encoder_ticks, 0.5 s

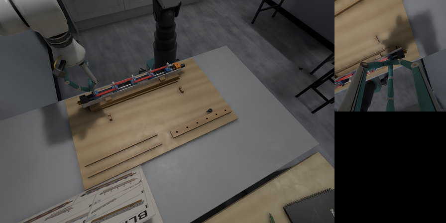R joints 100 95 -85 105 -89 97 -26, 400 -500 109, 0 0 -100, -81 -58 0, 0, tips 0 -4 199, 5 4 200, -5 4 200. Torso joints 250. Base. Camera 850 -419 607, -43 23 -87, 43 90 3
3180,3128,1083,3239,1039,3154,1755,0,0,-4,199,5,4,200,-5,4,200,250,0,0,2048

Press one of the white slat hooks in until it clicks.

3182,3126,1096,3236,1044,3169,1818,0,0,0,198,-1,1,198,1,0,198,250,0,0,2048
